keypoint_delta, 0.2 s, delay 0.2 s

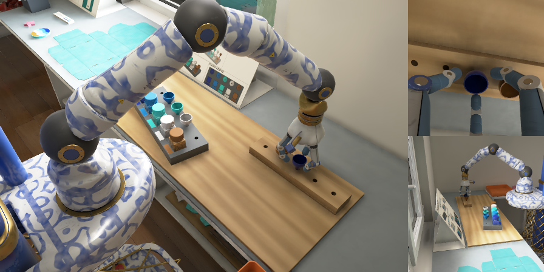R 251 713 646, 1 100 0, -36 0 93, 51, tips 0 -34 147, 30 17 147, -29 17 146. Base. Camera 798, -2 69 72, 100 2 0

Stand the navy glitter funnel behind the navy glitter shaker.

R500501500498500507503500494t500506500i494498500m504498501 B500500500
